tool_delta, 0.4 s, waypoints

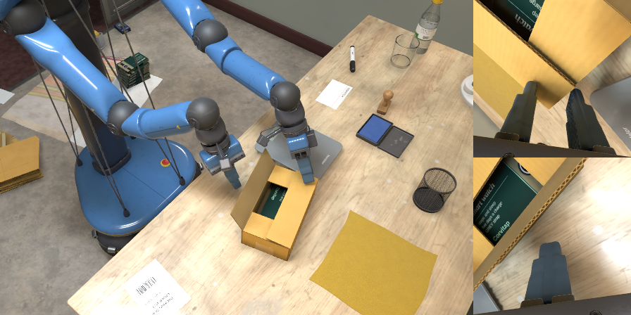R 0 928 664, 32 93 -18, -85 20 -48, 0. L 194 949 705, 31 83 -47, 10 46 88, 34. Camera 1908, 0 78 63, 100 -1 0

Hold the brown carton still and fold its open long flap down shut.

R501499504500499500500 L502501504500500500500
